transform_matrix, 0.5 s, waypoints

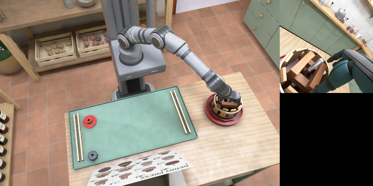R 521 403 151, -5 6 -100, 36 93 3, 56, tips 12 -7 104, 12 85 105, 5 37 54. Base. Camera 940 -107 1128, -51 8 -85, 24 97 -5
matrix: -0.931 0.362 -0.045 0.521 0.359 0.932 0.055 0.403 0.062 0.035 -0.997 0.151; gripper: 0.056; thumb: 0.012 -0.007 0.104; index: 0.012 0.085 0.105; middle: 0.005 0.037 0.054
base: 0.000 0.000 0.000

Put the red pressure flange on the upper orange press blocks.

matrix: -0.920 0.389 -0.038 0.515 0.387 0.921 0.047 0.219 0.053 0.028 -0.998 0.146; thumb: 0.013 -0.007 0.104; index: 0.012 0.086 0.105; middle: 0.005 0.037 0.062
